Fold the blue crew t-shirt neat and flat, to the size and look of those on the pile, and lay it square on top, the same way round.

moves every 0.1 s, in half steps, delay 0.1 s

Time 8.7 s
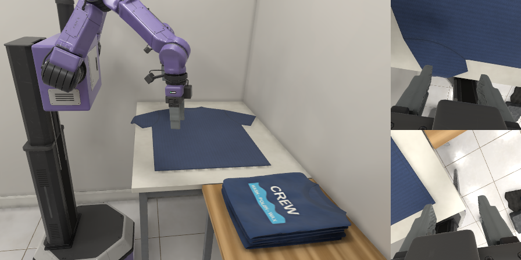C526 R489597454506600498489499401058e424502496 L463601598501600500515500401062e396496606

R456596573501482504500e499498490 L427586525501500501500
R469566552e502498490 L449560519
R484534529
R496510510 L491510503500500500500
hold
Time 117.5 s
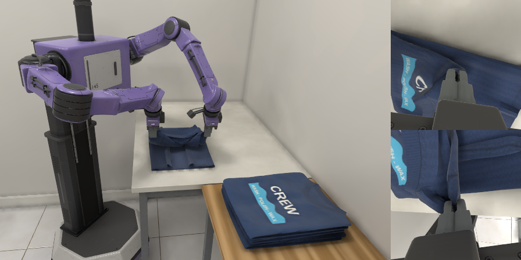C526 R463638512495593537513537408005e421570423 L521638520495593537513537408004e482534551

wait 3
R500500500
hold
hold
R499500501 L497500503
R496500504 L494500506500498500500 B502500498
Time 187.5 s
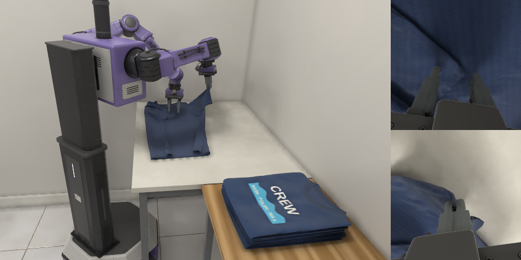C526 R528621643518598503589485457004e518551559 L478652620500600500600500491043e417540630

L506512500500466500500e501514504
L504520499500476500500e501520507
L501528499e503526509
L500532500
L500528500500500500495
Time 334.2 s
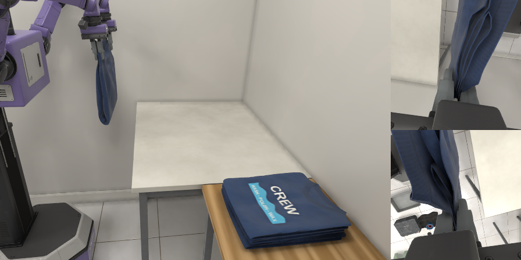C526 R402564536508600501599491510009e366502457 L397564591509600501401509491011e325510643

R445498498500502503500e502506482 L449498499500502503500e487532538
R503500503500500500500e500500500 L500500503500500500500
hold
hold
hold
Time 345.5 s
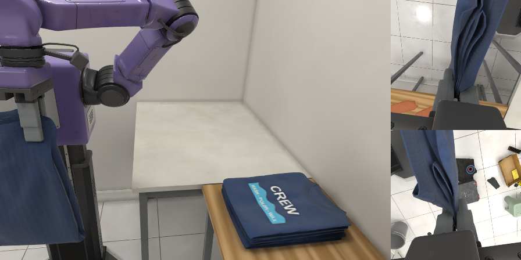C526 R375564358501600492509492401009e296506391 L430564363501600492491508599011e488511427

hold
hold
hold
hold
hold
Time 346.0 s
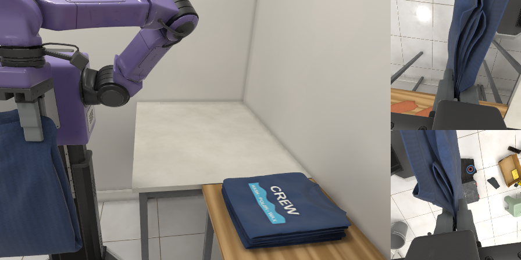C526 R375564358501600492509492401009e296506391 L430564363501600492491508599011e488511427

hold
hold
hold
hold
hold
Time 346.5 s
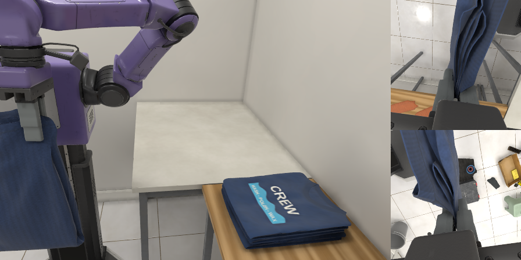C526 R375564358501600492509492401009e296506391 L430564363501600492491508599011e488511427

hold
hold
hold
B507500500
B520500500
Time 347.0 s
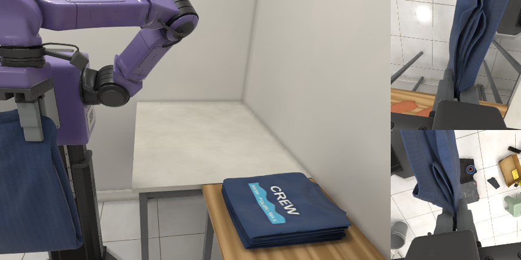C526 R375564358501600492509492401009e296506391 L430564363501600492491508599011e489511426

B533500501
B538500494
B533500481
B523501476
B513502489
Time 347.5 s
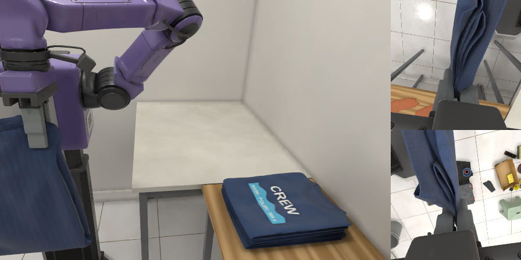C526 R380564346501600492512492401009e299506378 L435564353500600493489507599011e491511418

B512502501
B514502512
B517502522
B520502531
B524503539
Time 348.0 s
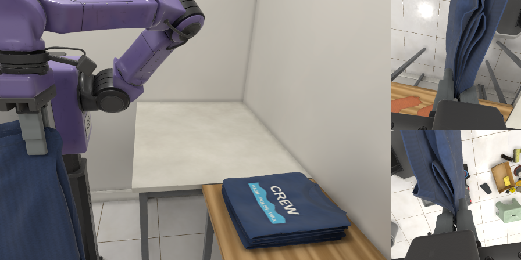C526 R386563340501600492517492402009e306506363 L441563350501600492483508598011e494511419

R501500499 L500500500 B528503546
B531503552
B534503557
B538504563
L504500499 B541504568
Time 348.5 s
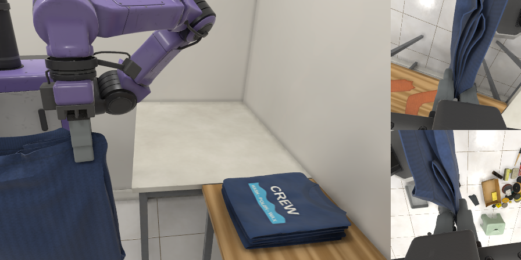C526 R412563327503600492537492407009e330506333 L463563348503600493463508593011e501511427

R501500499500498500500 B543504572
R501500501 L503500503500498500500 B545504574
B547504577
B548504579
B549504581
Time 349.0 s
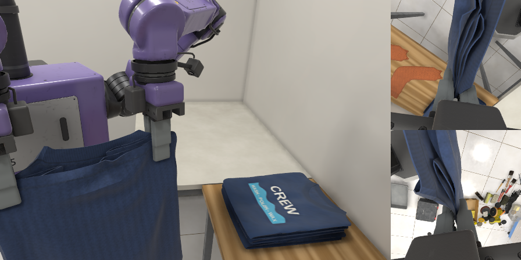C526 R451564319505600494562492422009e371506300 L494564354505600494438508578011e508511441

R503500500 B549504582
B548504584
B547504583
B546504582
B545504579
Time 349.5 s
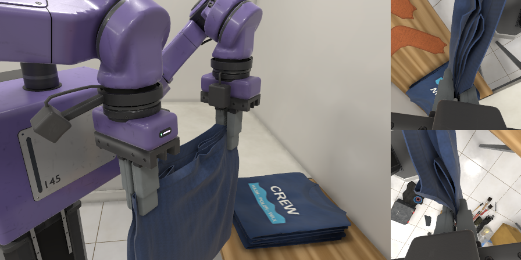C526 R494564322507600496583492445009e424506280 L524564369506600496417508555011e511511456

B544504576
B542504572
B540503567
B537503561
L499498501 B533502555
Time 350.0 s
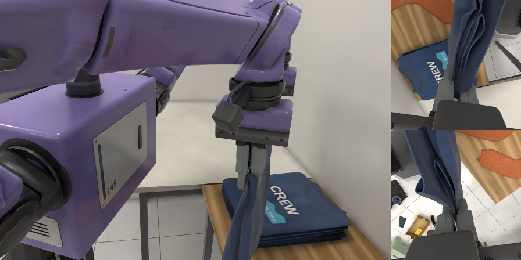C526 R530564337508600498595492470009e472506277 L546564390507600498405508530011e508511470

B529502550
R496498499 B526502542
L496498499 B523501535
B519501527
B514501521
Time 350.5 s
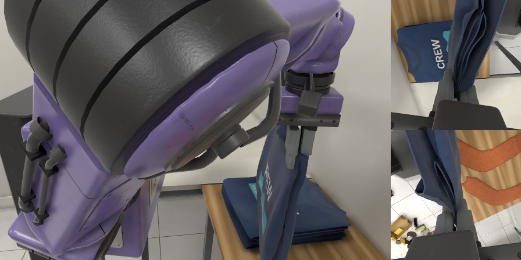C526 R549564352508600499599492487009e501506282 L556564407508600499401508513011e506511478

L497498497 B510501516
R496498499 L497498497 B505501509
B502501508
B502501518
L497498500 B504501537
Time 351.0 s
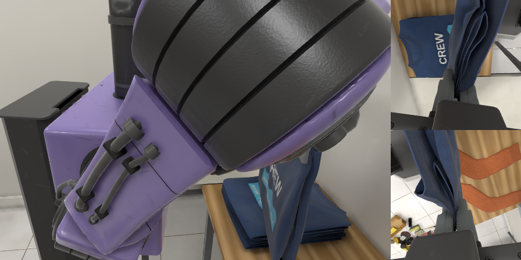C526 R554564355508600499599492492009e508506283 L559564410508600499401508509011e505511479

B507501554
R503500509 B509501563
B509501564
L500500503 B508501558
B506501547
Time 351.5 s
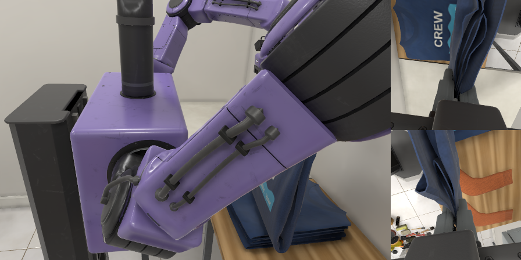C526 R560564376508600501599492512009e531506297 L554564431508600501401508489011e486511487

B504501531
L499498496
R500500494 L501498496
hold
hold
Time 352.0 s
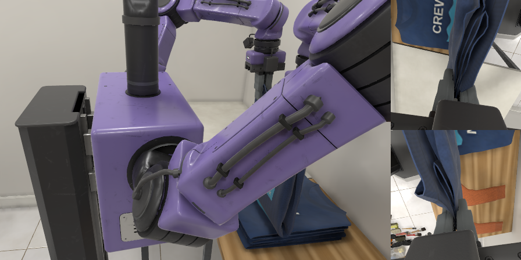C526 R562564382508600502598492518009e536506300 L551564437508600501402508482011e482511488

hold
L499500501
hold
hold
hold
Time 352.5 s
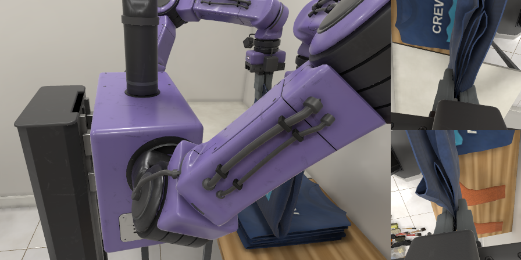C526 R561564382508600502598492519009e536506300 L551564437508600501402508481011e481511488

B500500500
hold
hold
hold
hold
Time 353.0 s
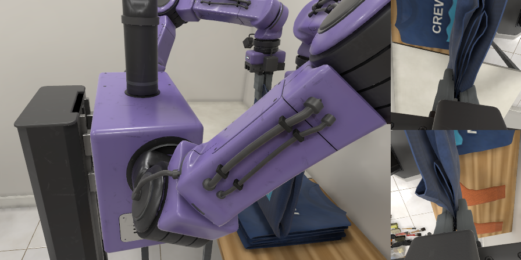C526 R561564382508600502598492519009e536506300 L551564437508600501402508481011e481511488

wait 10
R499500504 L499500504
R496502510 L496502507
R488504514 L487504512500498500500e493514518
R477506517500498500500 L476506515e488524528
R467508521 L464510521e479530536
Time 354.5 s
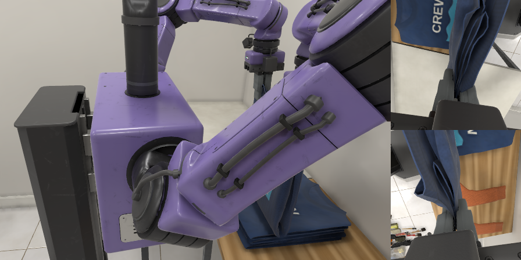C526 R560564384508600502598492519009e536506302 L550564438508600501402508481011e480513491

R457512525500498503500 L454512525500498503500e475536541
R453514526499498504500 L450514526e472540540
R451516527 L449516527499498504500e470542540
R456518526500498503500 L451518525e472544538
R461520523500496503500 L457520522500498503500e477542533
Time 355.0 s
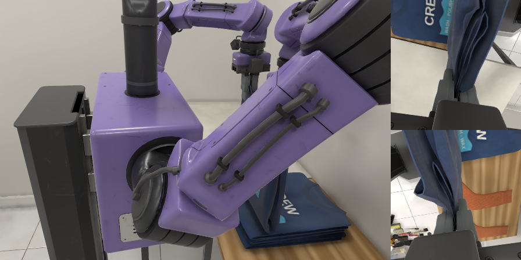C526 R552567389507600501598493520009e535504306 L541567443507600501402507480011e474521499

R469522516 L466520516500498503500e484536527
R476520512 L474520511
R484520507 L484520507
R491520503 L490520504
R496520501 L496520501
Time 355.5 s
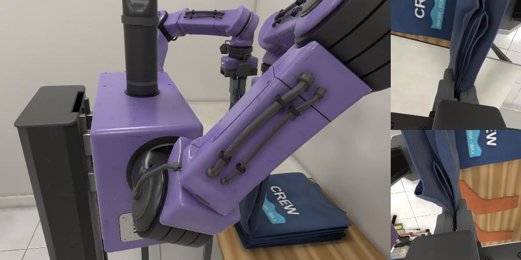C526 R546571392505600501598494521009e535503309 L535571446505600501402505479011e472527503

R499518501 L499518501
R501516501 L500516500
R503516500 L503516500
R507516502500500503500 L507516502500498503500
R513518502 L513518502
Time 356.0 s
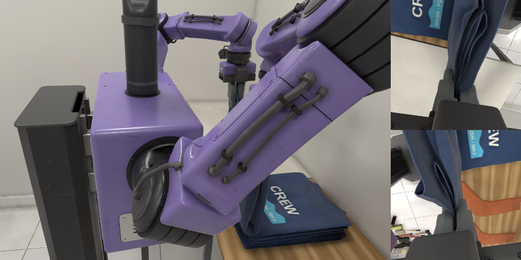C526 R546575392505600501598495521009e536504310 L534575446505600501402505479011e472528504

R523518503500500506500 L521518505500500506500
R531518506500500506500 L531518506500500506500
R541522508498500507500 L541522508498500507500
R548528509 L548528509
R554536510498500507500e538528519 L554536512499500504500
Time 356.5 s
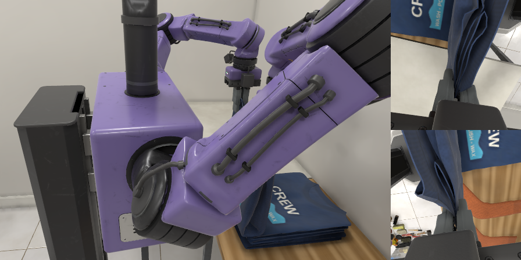C526 R552579394501600500598499521009e541506312 L540579447501600501402501479011e478528503

R558542511e542532521 L558542514499500504500
R562550513500500506500 L563550514497500506500
R566556514499500504500 L566554514
R566560514 L566558514500500503500
R562558515 L562558513
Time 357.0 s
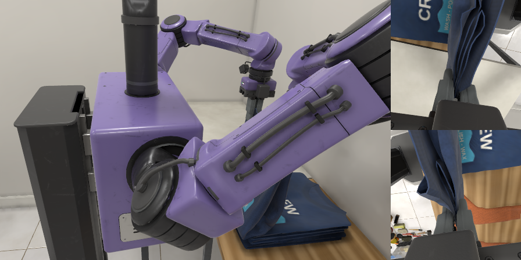C526 R564589396497600499598503521009e549513318 L552589450497600499402497479011e488529501

R554552512 L555552511
R545544509 L546544511
R534534506 L535534508499498499500
R525524503 L524524505
R514514503 L513514502
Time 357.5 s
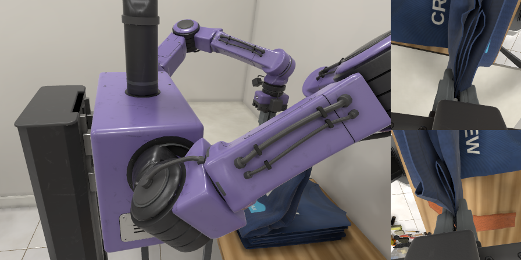C526 R574599398497600499598503521009e554519322 L563599452496600499402496479011e496532499

hold
hold
hold
hold
hold
hold
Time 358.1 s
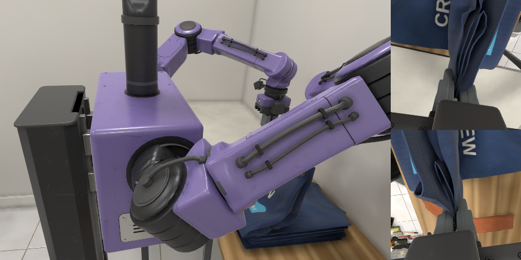C526 R576600399497600499598503521009e555519322 L564600453497600499402497479011e496532499

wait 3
R506502500 L507504502
R514508503 L514508503
R527520505501498501500 L524520505
R537532506e521530510 L535530505
R549544508500498500500e525540515 L547544508
R558554511 L555554508501498499500
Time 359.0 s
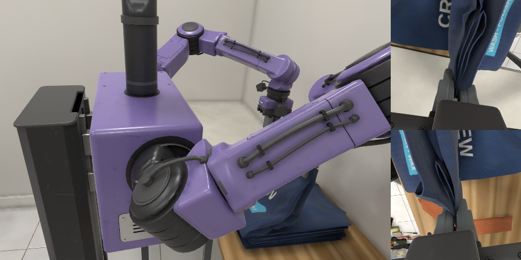C526 R580603399496600500598504521009e557523324 L568603453497600499402496479011e501534497

R563562511500498497500 L561562511
R568566513 L563566511500498497500
R568568513 L566570511500498497500e550542480
R569570511501498499500 L566570511e550544477
R568572513 L566570511500498497500e549548475
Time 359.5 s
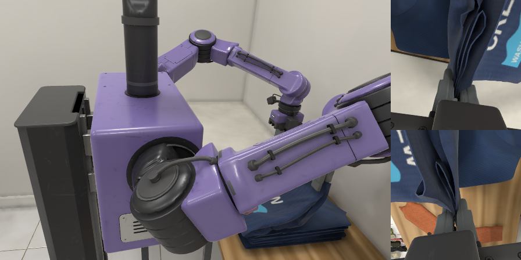C526 R593616402497600499597503522009e563534331 L581616456497600499403497478011e511541492

R565570513501498496500 L563570514
R561566514 L561566511
R556562512 L556562512501500496500
R549556511 L551556509
R544552508 L545552509
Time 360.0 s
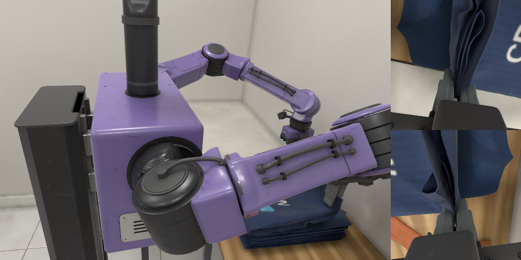C526 R606630404498600499597502523009e566547339 L593630458498600500403498477011e520551486

R538544508 L538544508
R531538506500500497500 L532536508500500497500
R524528505 L524528505
R515520505 L517520503
R510510502 L510512502
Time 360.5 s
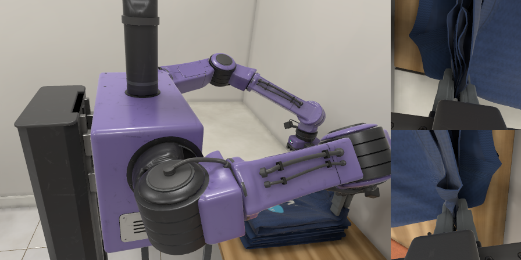C526 R613639406499600499597501523009e566555344 L600639460499600500403499477011e525556482

R504506501501500499500
hold
hold
hold
hold
hold
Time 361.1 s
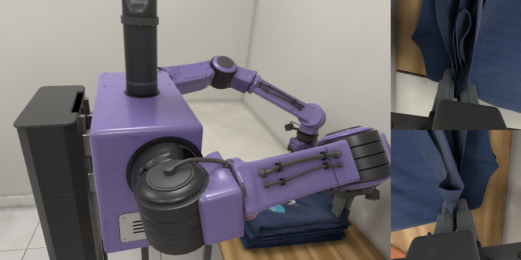C526 R614640406500600500597500523009e566555344 L601640460500600500403500477011e525557481

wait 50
R506502500500500500510 L504500501501498499510
R507502502500500497519 L507500502500500497517
R511500503502500493500 L513500502502500493500
R514498503503500489514 L516498502502500487514
R517496503503500483500e502490487 L517496503503500483500e491500514
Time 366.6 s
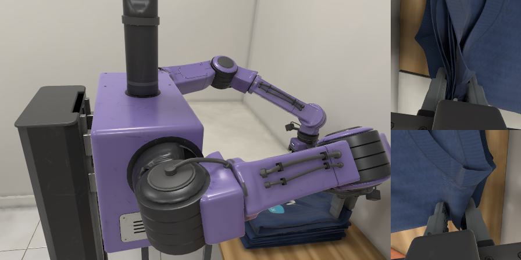C526 R615640407503600501597497523042e566555344 L603640460503600501403503477042e525557481

R520496503505500479514 L518494505505500479514
R520494503506500475500 L518494505506500475500
R521492505508500473508 L518494505508500473508
R518490505506500472500 L518492505508500473500
R515490505506500475500 L515490505506500475500
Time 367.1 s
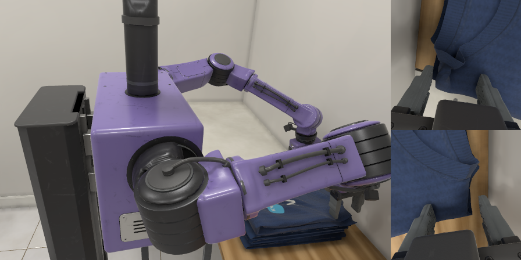C526 R620639407520598505595480522064e566550341 L607639461520598505405520478064e522555485

R511492503505500482500 L513492502503500480500
R507496502503500489500 L507496502502500487500
hold
R501500499500500497503 L501500499500500497503
hold
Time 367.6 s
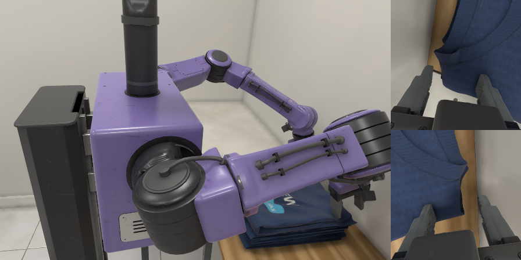C526 R621638408528596507593471522066e565547341 L609638461529596506407529478067e521553487

hold
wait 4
R499494501 L499492501
R497486500500500500505 L497484500501500501505
R494470500 L494470500500500503500
R490458498499500504506 L490458498499500504506
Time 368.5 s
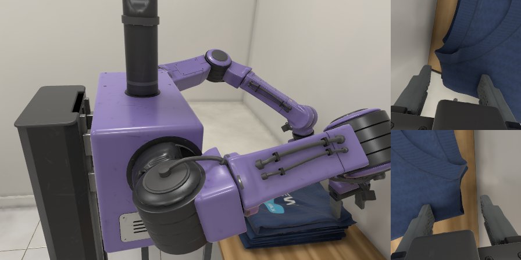C526 R621637408529596506593471522072e565546340 L608636462529596507407529478072e520552487

R485440495498500507500 L485442495498500507500
R480426494498500510506 L479426495498500510506e484472510
R473414492497500511500 L472414494497500511500e481464510
R465404492498500513506 L466404494497500511506e477460511
R459396492498500513500 L461398491497500511500e472448508
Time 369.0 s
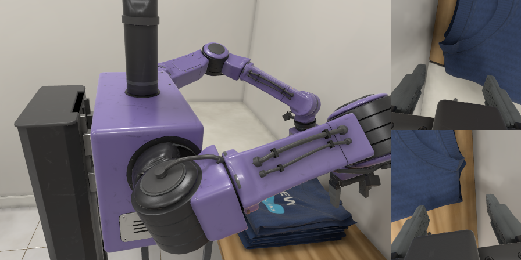C526 R617623407523597505595476522090e563537337 L605623461523597505405524478089e517545489

R454394489498500513504 L454392489498500513504e469448508
R448392489496500513500 L448390489498500513500
R446392488496500513500e478450474 L444390488497500514500
R442392489496500513500 L442394489497500514500
R444396488496500513500 L441396488497500514500
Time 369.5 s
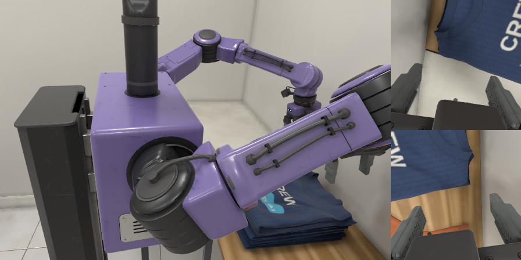C526 R607601405515599504596485522094e559526331 L595601459515599503404516477094e509534490

R441400488496500513500 L442402486498500513500
R442406486497500514500 L442406486498500513500e468460498
R446414488498500513500 L446414488498500513500
R452424488498500513500 L452424491496500513500
R459438492497500511500 L461438491497500511500
